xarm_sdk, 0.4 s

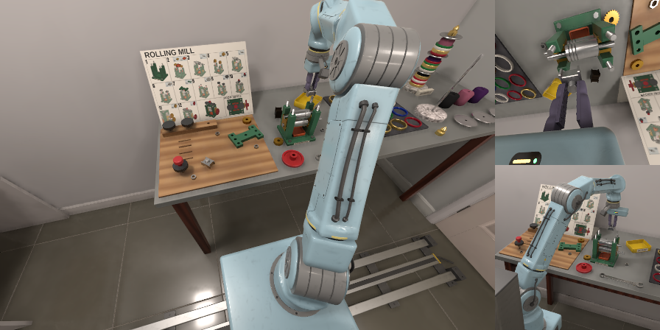R 577 -204 214, 0 0 -100, 0 100 0, 15. Base. Camera 14 165 556, 61 -16 -78, -25 -97 0
arm.set_servo_cartesian([576.8, -204.1, 213.8, 180.0, 0.1, 179.8])
arm.set_gripper_position(172)
base.move(0.0, 0.0, 0.0)

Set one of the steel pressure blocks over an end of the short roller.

arm.set_servo_cartesian([566.6, -233.1, 195.7, 180.0, 0.1, 180.3])
arm.set_gripper_position(0)
